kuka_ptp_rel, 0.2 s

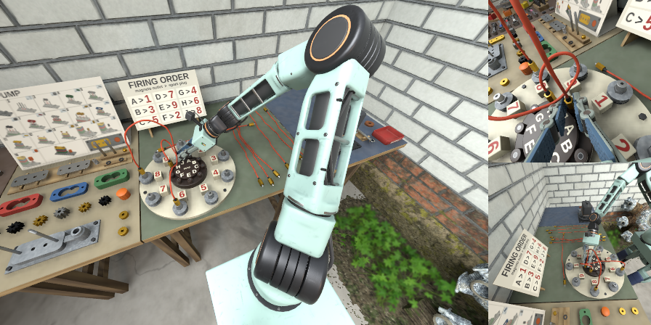R joints 46 41 50 116 41 27 -112, 532 159 76, 26 72 -65, 94 -34 0, 16. Torso joints 308. Base. Camera -8 105 591, 60 -25 -76, -38 -92 0

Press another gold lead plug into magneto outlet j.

GRIP(0.0)
